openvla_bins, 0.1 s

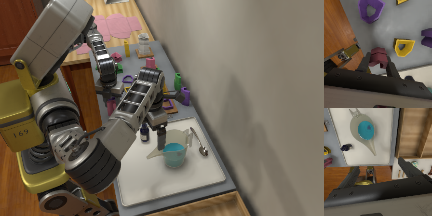R -31 77 903, -1 72 70, 46 62 -63, 110. L -218 -14 1277, 0 71 70, 98 15 -15, 41. Base. Camera 1806, 1 -72 -70

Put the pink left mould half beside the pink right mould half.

128 128 128 128 128 128 255 128 128 128 128 129 127 73 128 128 128
